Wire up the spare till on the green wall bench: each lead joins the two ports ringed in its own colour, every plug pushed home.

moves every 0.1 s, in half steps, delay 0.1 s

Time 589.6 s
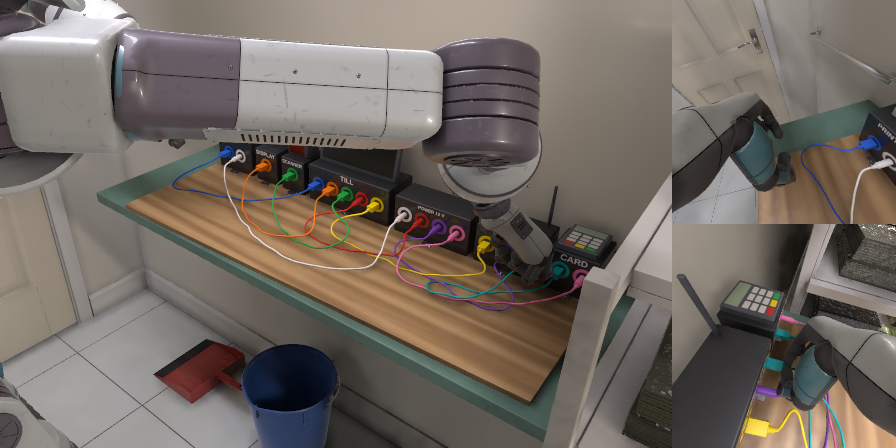C530 R587669495504593538571524433000t524546632i527572634m509553587e536552400 L399644594515596524583501445015t524467633i526417635m509446593e319539584

R499496497i500504501m500501503
R498490496t500499501m500501503
R494474491498500499500i500499500
R484458481498500496500
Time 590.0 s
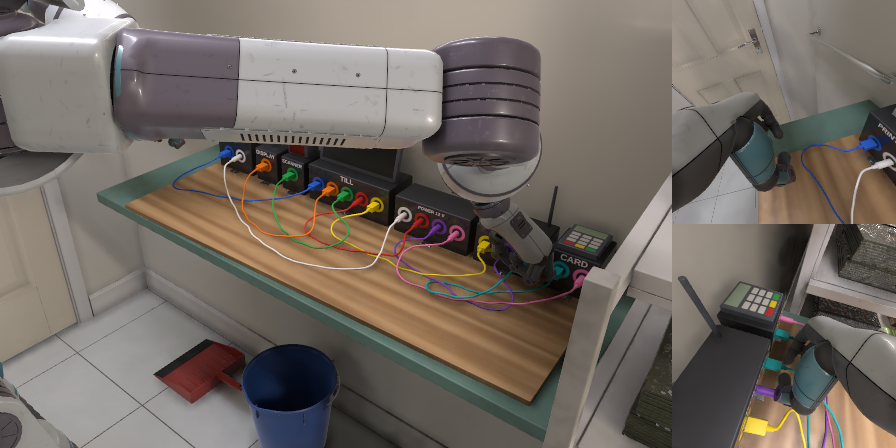C530 R586667495504593538571524434007t524539634i527578636m509554592e536551398 L399645594515596524583501445015t524467633i526417635m509446593e319539584

R466448460494500494500
R447446442491500492500e499464443
R433452429487500490500e497466440
R425458426487500490500e495478436
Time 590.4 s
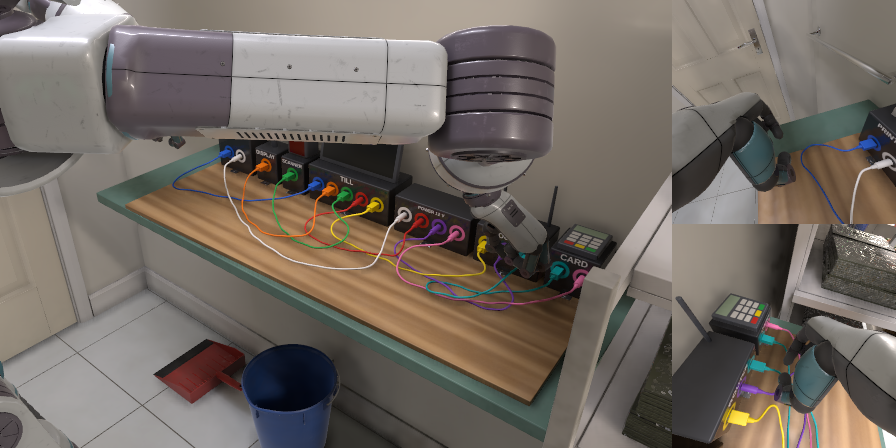C530 R579657486509594533572517433006t524539634i526577635m509554593e536545387 L399645594515596524583501445015t524467633i526417635m509446593e319539584

R421462426486500492500e491502427
R423464427486500492500e490508428
R429466428488500493500e489502437
R435470434490500494500e489498449
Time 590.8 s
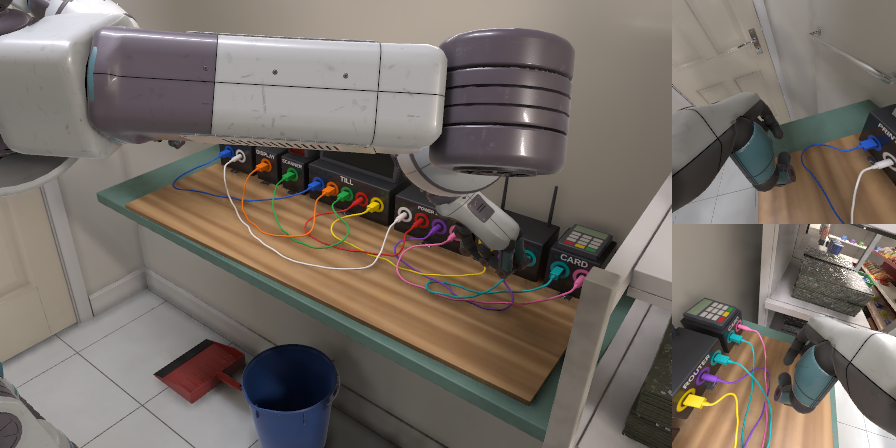C530 R564649470516595525573506432006t524539634i526577635m509554593e534545373 L399644594515596524583501445015t524467633i526417635m509446593e319539584

R446476446491500495500e490496459
R458484461493500496500
R477492477
hold
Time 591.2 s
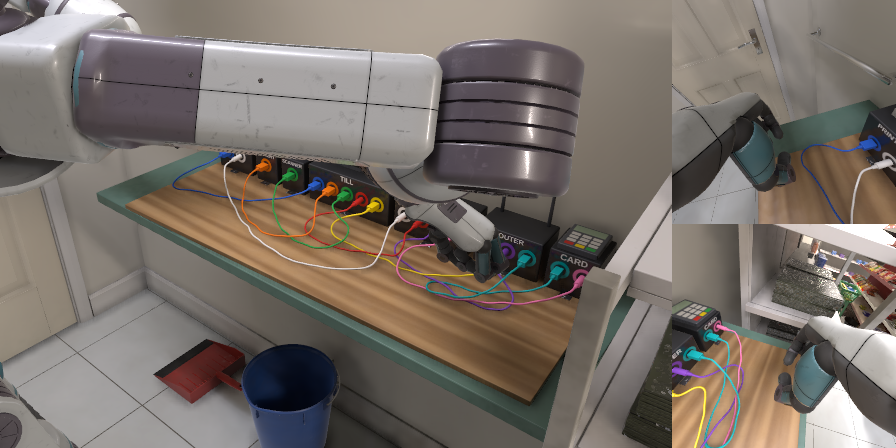C530 R554644460520596521573499432006t524539634i526577635m509554593e532544366 L398644594515596524584501445015t524467633i526417635m509446593e319539584

hold
hold
hold
hold
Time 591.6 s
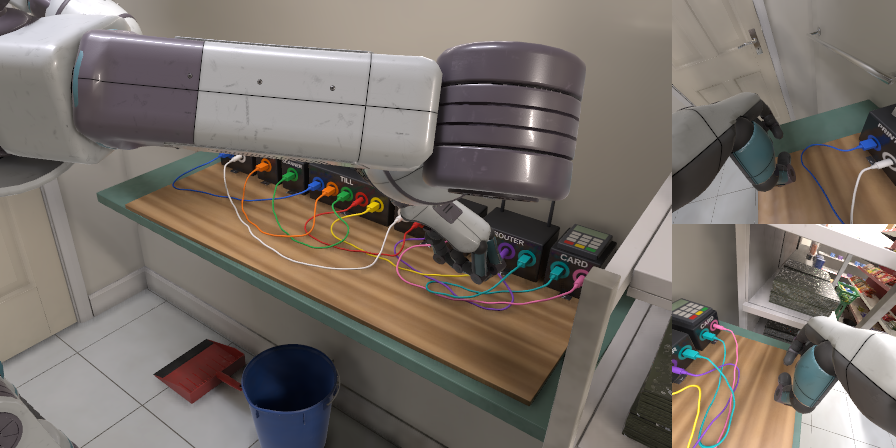C530 R553644460520596520573499432006t524539634i526577635m509554593e532544366 L399644594515596524583501445015t524467633i526417635m509446593e319538584

hold
hold
hold
hold
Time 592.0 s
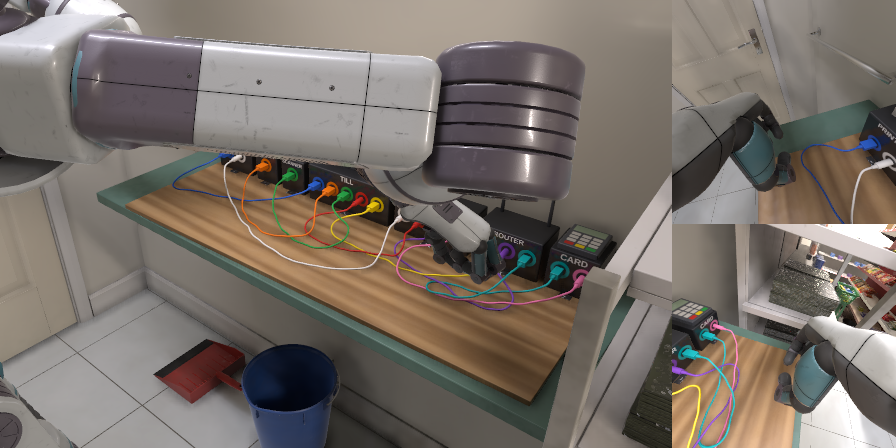C530 R553644460520596520573499432006t524539634i526577635m509554593e532544366 L398644594515596524583501445015t524467633i526417635m509446593e319538584

hold
hold
hold
hold
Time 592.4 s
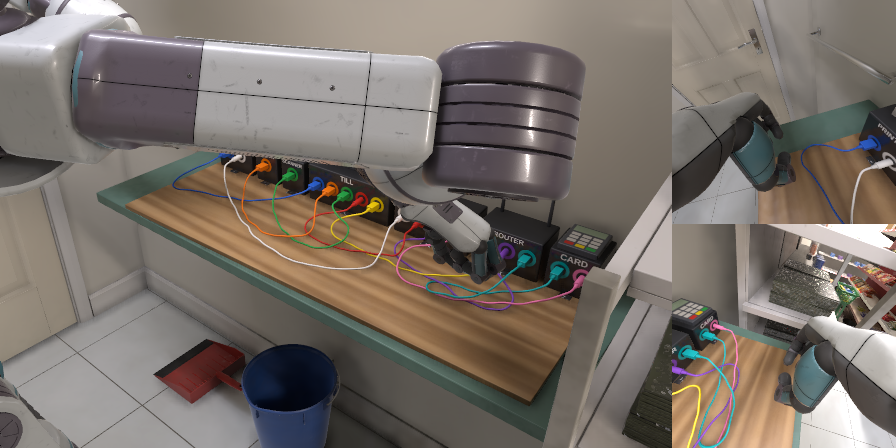C530 R553644460520596520573499432006t524539634i526577635m509554593e532544366 L398644594515596524583501445015t524467633i526417635m509446593e319538584

done
